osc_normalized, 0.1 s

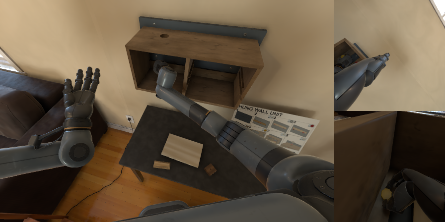R 791 -112 408, 69 -58 -43, 65 76 3, 15, tips 16 25 123, 25 67 125, 6 45 63, -14 43 56. L 476 204 652, 44 -3 90, -90 6 44, 28, tips 58 -103 74, 33 -143 97, 6 -153 101, -22 -144 97. Base. Head -9 52. Camera 125 -11 870, 61 -9 -78, -15 -99 0

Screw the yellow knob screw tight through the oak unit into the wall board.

[-0.012, 0.005, 0.000, 0.000, 0.000, 0.000, 0.99, 0.000, 0.000, 0.000, 0.000, 0.000, 0.000, 0.000, 0.000, 0.000, 0.000, 0.000, 0.000, 0.000, 0.000, 0.000, 0.000, 0.000, 0.000, 0.41, 0.000, 0.000, 0.000, 0.000, 0.000, 0.000, 0.000, 0.000, 0.000, 0.000, 0.000, 0.000, 0.000, 0.000, 0.000, 0.000, 0.000]
